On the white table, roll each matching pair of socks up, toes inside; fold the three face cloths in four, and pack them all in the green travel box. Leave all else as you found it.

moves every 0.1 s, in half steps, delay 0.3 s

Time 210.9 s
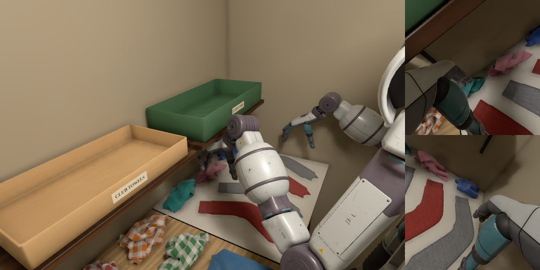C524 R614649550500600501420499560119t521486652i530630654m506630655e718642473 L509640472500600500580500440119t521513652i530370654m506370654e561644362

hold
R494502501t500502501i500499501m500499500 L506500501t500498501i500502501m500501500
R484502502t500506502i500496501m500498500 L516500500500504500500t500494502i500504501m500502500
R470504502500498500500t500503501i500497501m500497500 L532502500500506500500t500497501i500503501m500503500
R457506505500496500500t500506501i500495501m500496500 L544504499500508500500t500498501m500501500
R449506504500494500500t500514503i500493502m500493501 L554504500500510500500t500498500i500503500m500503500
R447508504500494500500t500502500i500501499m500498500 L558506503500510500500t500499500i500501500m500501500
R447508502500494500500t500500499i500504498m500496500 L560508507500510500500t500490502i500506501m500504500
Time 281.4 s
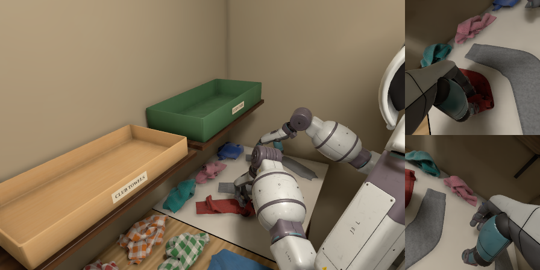C524 R571657522497600502416496553060t521518653i530598655m505598654e689651465 L539673460521596484576474440005t521456653i530431654m506430653e554639341

L483502510483486476500
L484502512485486476500i500506498m500503500
L485506510485486476500t501491498
L487506509488488480500
L489502507492492485500
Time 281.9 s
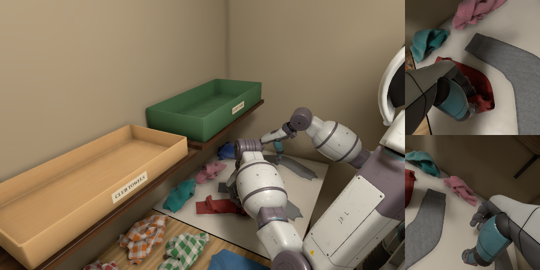C524 R570657522497600502416496553060t521518653i530598655m505598654e689651465 L536673463543586474574450455005t521456653i530431655m506431654e552639355

L496500504495496491500t501490497i499506498m500503499
hold
Li500507498
Li500507498
hold
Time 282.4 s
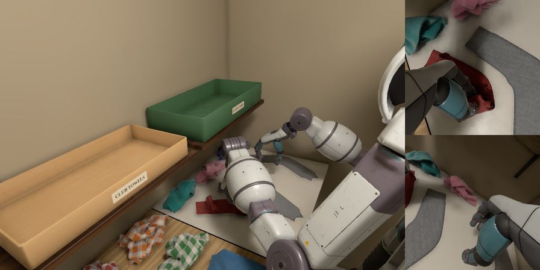C524 R571657522497600502416496553060t521518653i530598655m505598654e689651465 L535673464555579472570438464004t521456653i529432654m505432654e551639361

hold
L500502500500498502500t501491497i500505498m501502499
L500502500502498504500t501494499i500502499m501500500
L500500500503496506500t500501500i500495500m500495500
L498498500505496509500t500498500i500497500m500497500
L496496500507494511500t500502500i500494500m500495500
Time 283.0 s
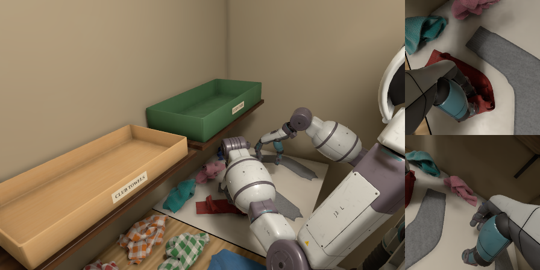C524 R571657522497600502416496553060t521518653i530598655m505598654e689651465 L535673464554580472571439464004t521456653i530432655m506432654e552639361

L494496501507494513500t501500500i500498500m500499500
L492498501506494515500t500504500i500494500m500496500
L494498503506496515500t500501500i499500500m499500500
L492498503506496515500t500503500i500497500m500497500
L490496503506494515500t500500499i500501500m500499500
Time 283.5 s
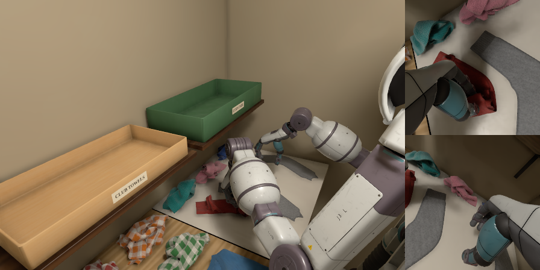C524 R571657522497600502416496553060t521518653i530598655m505598654e689651465 L533673464547586479578449465012t521458653i530426655m506426654e553640357

L488496503506494517500t500504500i500497500m500496500
L486496502508496519500t500501500i500501500m500499500
L483496504508496521500t500504500i500497500m500497500
L481496506510496521500t500501500i500499500m500499500
L481496506510494521500t500504500i500495500m500496500
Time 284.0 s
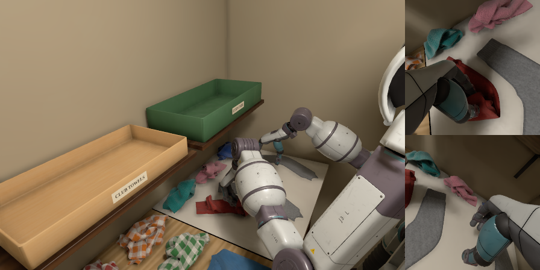C524 R571657522497600502416496553060t521518653i530598655m505598654e689651465 L530672465535593486586462466018t521461653i530423655m506422654e554640354

L481498504508494521500t501500500i500499500m500499500
L479498504507494523500t500503500i500496500m500497500
L477500503509494525500t500501500i500499500m501500500
L477502503509494527500t500504500i500496500m500496500e500498480
L480502502509494527500t500507500i500494500m500494500
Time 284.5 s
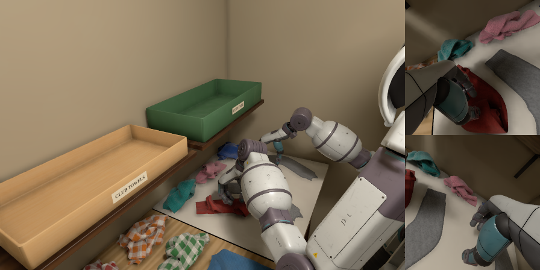C524 R571657522497600502416496553060t521518653i530598655m505598654e689651465 L524672467518598494593481468024t521464653i530420655m506420654e554640350

L482500502509494525500t500509500i500491500m500490500
L486500500509494525500m500493500
L490502501507494523500t500504500
L494502499504496519500
L494500499503498510500
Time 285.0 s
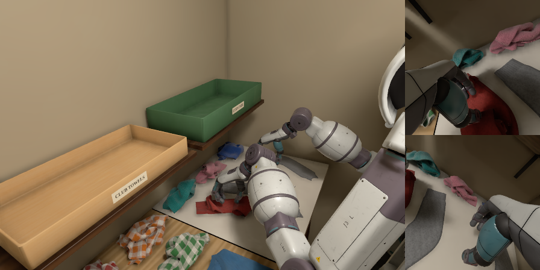C524 R571657522497600502416496553060t521518653i530598655m505598654e689651465 L518672468495600502596505472042t521473653i530411655m506410655e556640346

hold
hold
hold
hold
hold
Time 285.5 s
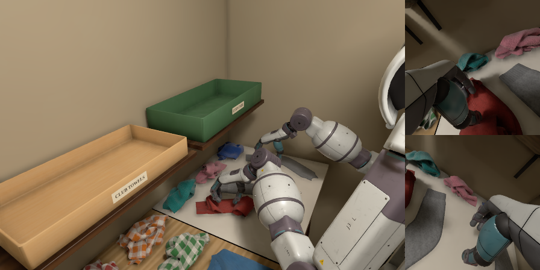C524 R571657522497600502416496553060t521518653i530598655m505598654e689651465 L517672468487599504596514474045t521474653i530409655m506410655e557641344

L500500500500500502500i500501500
L500490500t500501500i500499500m500499500
L502480500502500504500
L504468500501500508500t500503500i500497500m500498500e492496499
L506464499501500512500t500501500i500499500m500499500e492496499
L512462497502500514500t500504500i500497500m500496500e496498496
L523468495504500515500t500501500i500499500m500499500
L535474490504500517500t500505500i500496500m500496500
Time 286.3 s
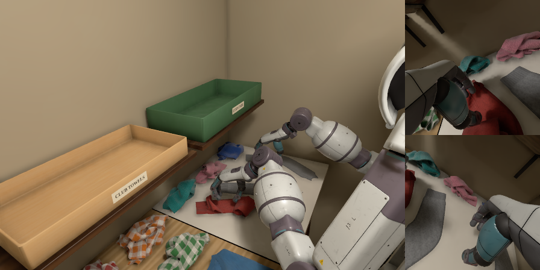C524 R571657522497600502416496553060t521518653i530598655m505598654e689651465 L517668468483598504595518474048t521476653i530408655m506408655e556640344

L544478489506500519500t501501500i500499500m500499500
L548488488506500519500t501504500i500496500m500496500
L546498487504500517500t500501500i500499500m500499500e520508482
L544504489504500517500t500504500i500496500m500496500e520506484
L544510489502500514500t500501500i500499500m500499500e522506484
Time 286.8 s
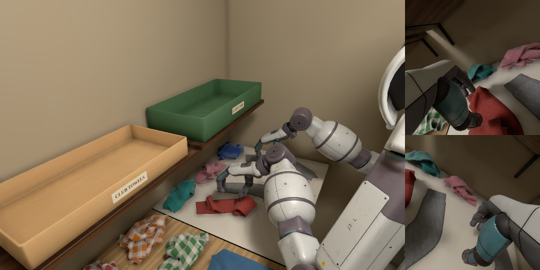C524 R571657522497600502416496553060t521518653i530598655m505598654e689651465 L524660466469595509591533475054t521479653i530405655m506404655e560642341

L535510492503500512500t500504500i500496500m500496500e522506488
L527510493501500508500t500504500i500496500m500496500e515504490
L515508496502500504500t500504500e509504495
Le502500498
hold
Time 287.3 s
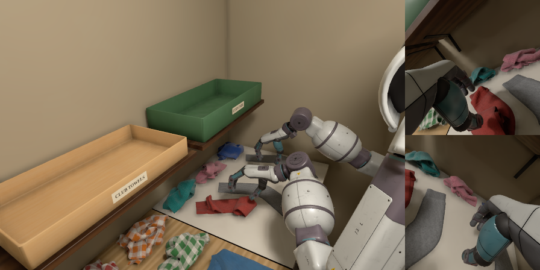C524 R571657522497600502416496553060t521518653i530598655m505598654e689651465 L534661463457590511586545476062t521483653i530401655m506400655e565643337

hold
hold
L507508495500508500500t500501500i500499500m500499500
L509514491500518500500
L512522487500528500500t500503500i500498500m500498500
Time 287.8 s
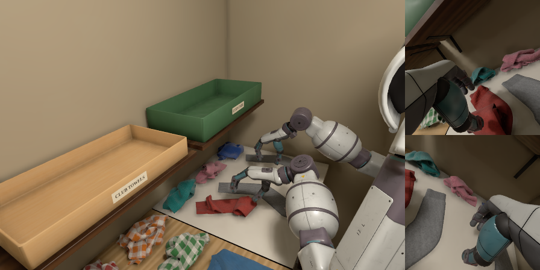C524 R571657522497600502416496553060t521518653i530598655m505598654e689651465 L535662463456589512586546477068t521486653i530398655m506398655e565643337

L510526487500532500500t500501500i500499500m500499500
L509532489500530498500t500503500i500497500m500497500
L505532493500524498500t500501500i500499500m500499500e471470456
L500532500500514498500i500499500m500499500e479482475
L494532503t500499500i500502500m500502500
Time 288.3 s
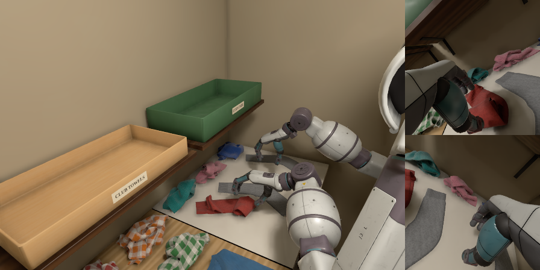C524 R571657521497600502416496553060t521518653i530598655m505598654e689651465 L537666461458589519580546461071t521488653i530397655m506396655e559637325

L493528505500502498500t500496500m500501500
L491520505t500498500i500501500m500501500
L491510505t500497500i500503500m500503500
L496508504502500500500t500497500m500502500
L498508502t501494500i500505500m500503500
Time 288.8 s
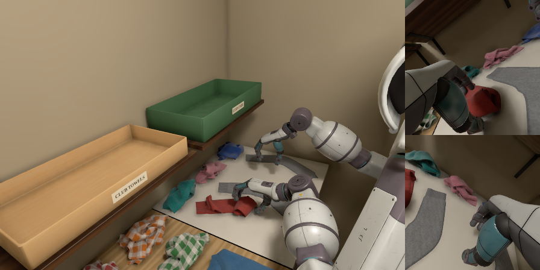C524 R571657522497600502416496553060t521518653i530598655m505598654e689651465 L537674462461589523576545454070t521487653i530397655m506396655e557635322

Lt501494500i500504500m500503500
L498508500500500502500t501492499i500506499m500504499
L496508502t500495500m500504500
Lt500493499i500506499m500505499
L498504502t500495500i500505500m500505500
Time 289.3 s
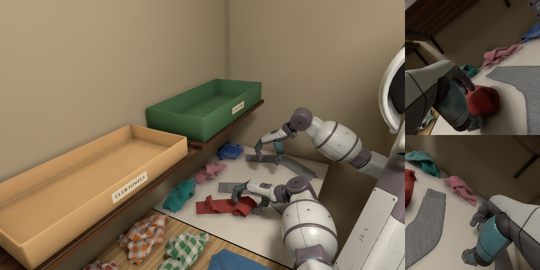C524 R571657521497600502416496553060t521518653i530598655m505598654e689651465 L536675462462589524576545454059t522480653i530402655m506400655e557635322

Lt500495499i500505500m500505499
L500504500502500502500t500495500i500504500m500504500
Lt500495500i500504500m500504500
L500502500i500504500m500504500
Lt500496500i500504500m500504500
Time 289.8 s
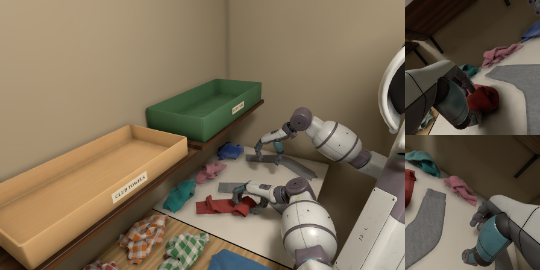C524 R571657522497600502416496553060t521518653i530598655m505598654e689651465 L535676462461589523576546454042t522471652i530410654m506407654e558636322

L500502502t500496500i500504500m500504500
Li500504500m500504500
L500502500t500496500i500504500m500504500
Lt500496499i500504499m500504500
Lt500495499i500504499m500504500
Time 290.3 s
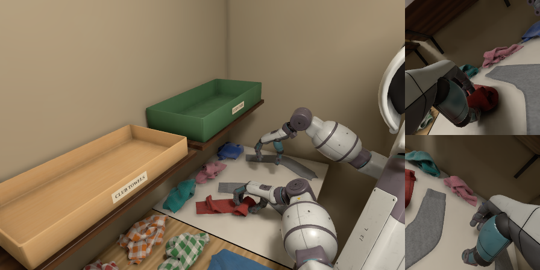C524 R571657522497600502416496553060t521518653i530598655m505598654e689651465 L535677462460589524576547454031t522465652i530416654m506413654e558636322

L498500500i500504500
Li500503500m500502500
Lt500497500m500502500
Lt500497500i500503500m500503500
L500500502t500497500
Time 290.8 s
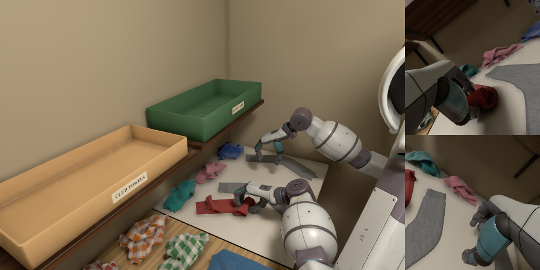C524 R571657522497600502416496553060t521518653i530598655m505598654e689651465 L535677462460589524576547454021t522460652i530421654m506418654e558636322

Lt500496499i500503499m500503499
Lt500496499i500503499m500503499
Lt500496499i500503499
Lm500502500
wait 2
Li500503500
L498500500498500498500
L498496500495498493500t500496500
L498492500492496485500t500496499i500503499m500502500
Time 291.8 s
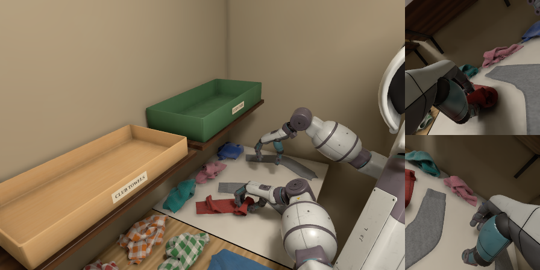C524 R571657522497600502416496553060t521518653i530598655m505598654e689651465 L535677463460589524576547454014t522457652i530424653m506423654e558636322

L500488500487494476500t500495499e483500522
L500488500483494472500i500504499m500503500e481498528
L500488500483494470500e482500532
L502488500483494470500t500495499e484502532
L502492498483494470500m500502499e484502534
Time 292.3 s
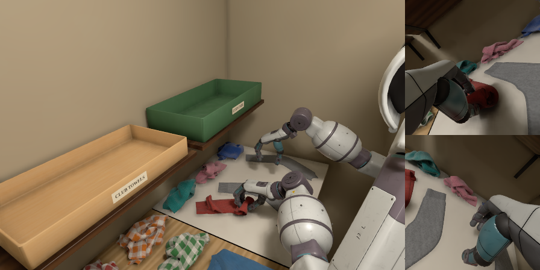C524 R571657521497600502416496553060t521518653i530598655m505598654e689651465 L535675462473595515583531454012t522457652i530425654m506424654e555636326

L500490500485494470500
L500490498485492470500t501494498i500504499m500502499
L502492496484492468500
L504494498484492468500
L502494498485492470500
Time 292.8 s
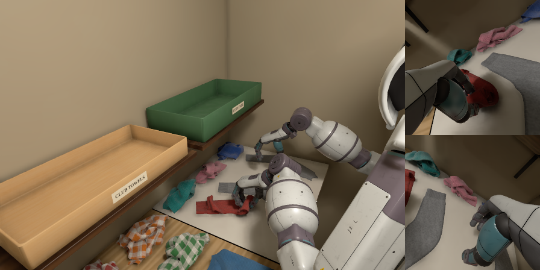C524 R571657522497600502416496553060t521518653i530598655m505598654e689651465 L537673461498600502590503456011t522457652i530426654m506425654e552636334

L502496498487494470500
L500498496488494468500e490500531
L500502496486494468500
L500502498486494468500
L502502498488496468500
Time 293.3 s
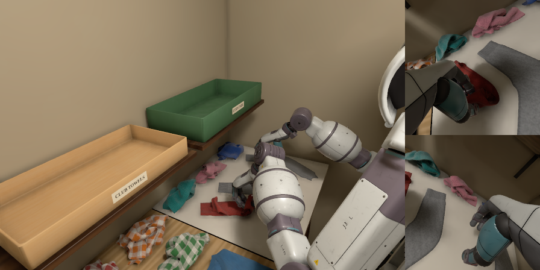C524 R571657522497600502416496553060t521518653i530598655m505598654e689651465 L539672460525596490589473463010t522456652i530426654m506425654e551637342

L500504496488496468500
L500504496488496468500
L500504498489496471500e493498525
L500502500493498477500e484492516
L500500500496500485500
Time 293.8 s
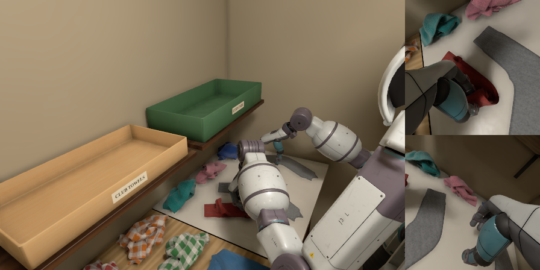C524 R571657522497600502416496553060t521518653i530598655m505598654e689651465 L541672459551584482579446471010t522456652i530427654m506425654e550638350

L502502500497500494500
L502500500
hold
hold
hold
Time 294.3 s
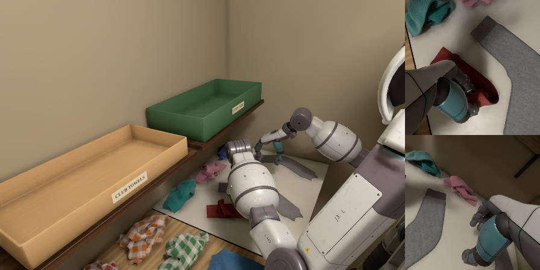C524 R571657522497600502416496553060t521518653i530598655m505598654e689651465 L541672459560577479572436474010t522456652i530427654m506425654e548637352

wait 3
L501500494500496500500e489492489
L501500488500494500500e484488478
L500500480500490502500e485488470
L501500476500486502500e490490465
L503500474500484502500e493490461
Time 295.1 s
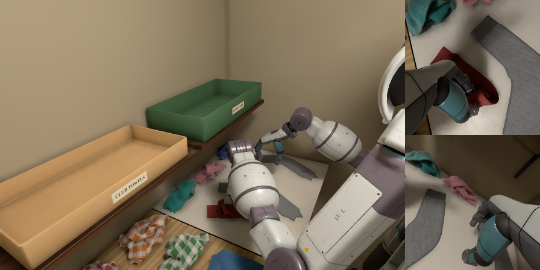C524 R571657522497600502416496553060t521518653i530598655m505598654e689651465 L541672458561577480573436476010t522456652i530427654m506425654e547636350

L503498474502484502500e493488461
L505500474502486502500e493488461
L503500472500486500500e492490463
L503500478500488500500t501495499e497494473
L502498484500490500500
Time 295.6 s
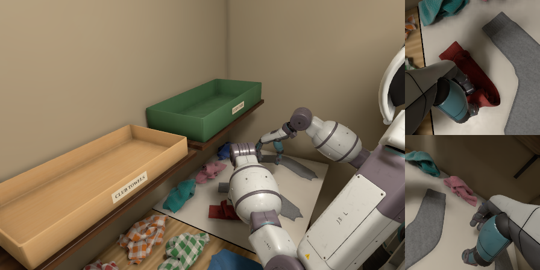C524 R571657522497600502416496553060t521518653i530598655m505598654e689651465 L542672452561579488577438485010t521456652i530427654m506425654e545633341

hold
hold
L500502500
hold
hold
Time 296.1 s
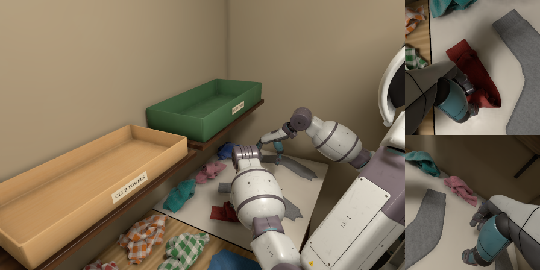C524 R571657522497600502416496553060t521518653i530598655m505598654e689651465 L543672449561579493578438490010t521456652i530427654m506425654e545632337

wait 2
L498500500500500504500
L498500500499500506500
L496498500501500508500t501498500i499501500m500501500
L494498501501500510500t500502501i499498501m500498501
L490498501502500514500t500508501i500493501m500494501
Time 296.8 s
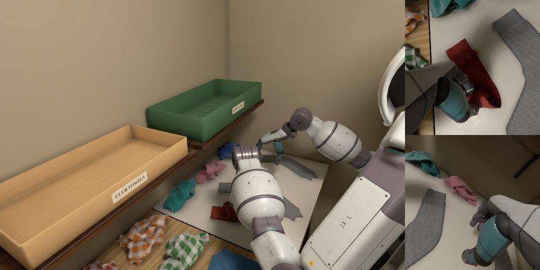C524 R571657522497600502416496553060t521518653i530598655m505598654e689651465 L542672449560580492579440490010t521456652i530427654m506425654e545632337

L490500503502500514500t500505501i500497501m500498501
L488500501502500516500t500507500i500494500m500496500
L488498503502500518500t500502500i500499500m500500499
L486496502502500520500t500504500i500496500m500496500
L483496504502500520500t501500500i500499500m500499500
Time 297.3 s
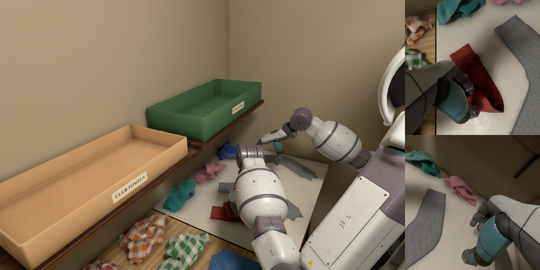C524 R571657522497600502416496553060t521518653i530598655m505598654e689651465 L540672449552585493585448489021t521463653i530421655m506421655e544632336

L480494502503500523500t500504500i500496500m500496500
L480494502503500525500t500501500i500499500m500499500
L478494501503500525500t500504500i500496500m500496500
L477496503503500527500t500506500i500494500m500494500
L475498503505500529500t500508500i500493500m500492500
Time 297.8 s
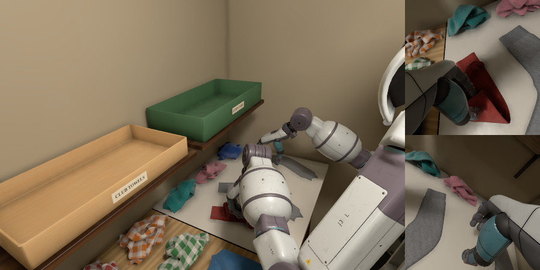C524 R571657522497600502416496553060t521518653i530598655m505598654e689651465 L535672449535593495593465488029t521466653i530417655m506418654e542630335

L477498503505500529500
L477498503505500529500
L479498504504500531500e495494495
L482500502502500530500e495494495
L484502502503500529500e498496496
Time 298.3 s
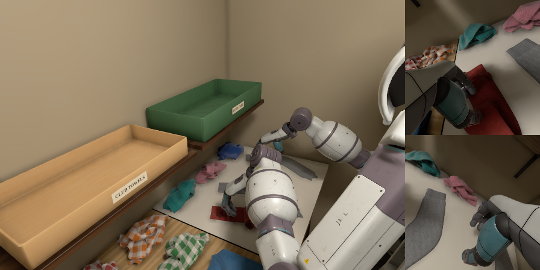C524 R571657522497600502416496553060t521518653i530598655m505598654e689651465 L528671450512599498598488488045t521474653i530410655m506409654e541629333

L488502501503500525500e502500496
L492502501504500519500
hold
hold
hold
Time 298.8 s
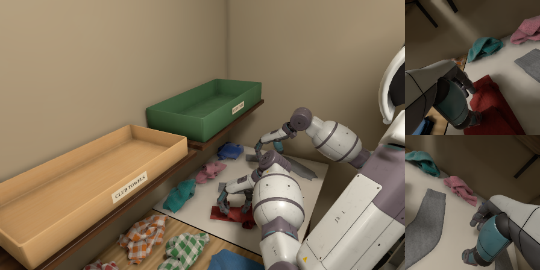C524 R571657522497600502416496553060t521518653i530598655m505598654e689651465 L523671451488599501599512488046t521475653i530410655m506409654e541629332

hold
L500492500500500502500t500501500i500498500m500499500
L500480498500500504500
L500468500499500508500t500504500i500496500m500496500
L502464500501498510500t501501500i500499500m500499500
L508464499503498512500t501504500i500497500m500496500
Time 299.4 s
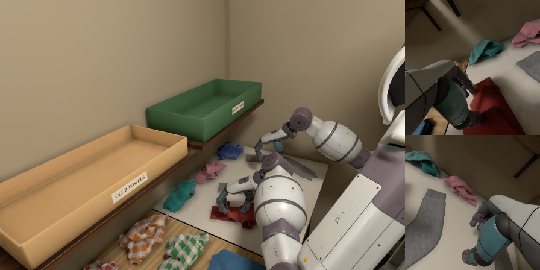C524 R571657522497600502416496553060t521518653i530598655m505598654e689651465 L522670451485599502598515488046t521475653i530409655m506408654e541629332

L516468498502500514500t500501500i500499500m500499500e497500506
L533472496502500518500t500505500i500496500m500496500e501502506
L547478495502500520500t500501500i500499500m500499500e509510509
L553486494502500520500t500504500i500496500m500497500e521516509
L551498494502500518500t500501500i500499500m500499500e538528502
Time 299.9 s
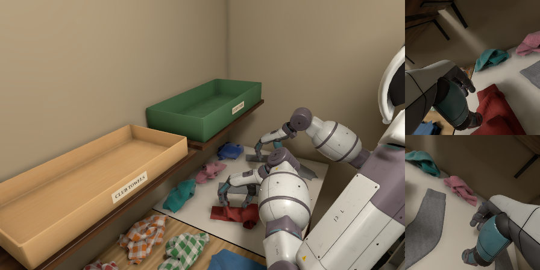C524 R571657522497600502416496553060t521518653i530598655m505598654e689651465 L524661451475597503596525488053t521479653i530405655m506405655e541629333

L549502496502500516500t500504500i500496500m500496500e557536499
L549510494500500514500t500501500i500499500m500499500e567540494
L539510495500500514500t500504500i500496500m500496500e559532493
L529510495501500510500t500507500i500494500m500494500e545522493
L514506498t500508500i500492500m500492500
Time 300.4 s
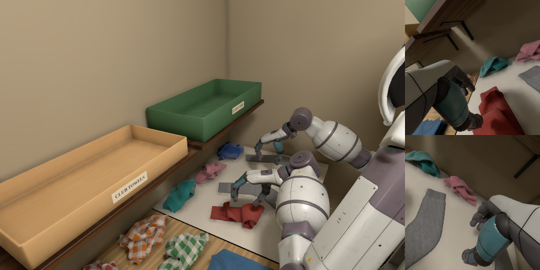C524 R571657522497600502416497553060t521518653i530598655m505598654e689651465 L536659449460592505591540489061t521483653i530401655m506401655e551636334

hold
L500502500
hold
hold
L502506500500504498500t500501500i500499500e509502491
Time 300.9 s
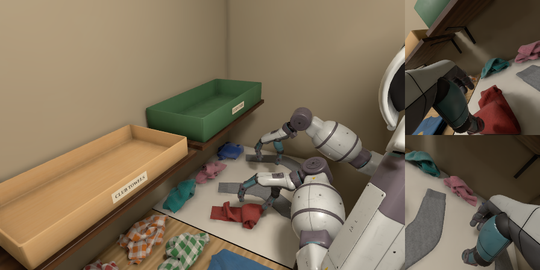C524 R571657522497600502416496553060t521518653i530598655m505598654e689651465 L541660449455589506588545489077t521490653i530393655m505393655e557638333

L504516500500508498500m500499500e514502482
L506526499498514496500t500502500i500498500m500498500e507496473
L506530501499516494500
L504532500499516494500t500503500i500497500m500497500
L502534500500512496500i500498500m500499500
